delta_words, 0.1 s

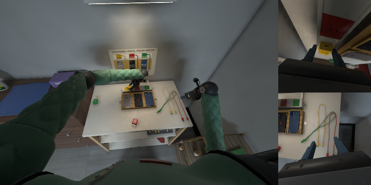R 355 613 467, -17 88 43, 93 1 36, 60. L -90 758 701, -62 78 -5, 8 0 -100, 52. Base. Head -6 50. Camera 1611, 0 77 64, 100 0 0

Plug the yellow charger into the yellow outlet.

R right 0 L down 3 tipaway 0 B500500500
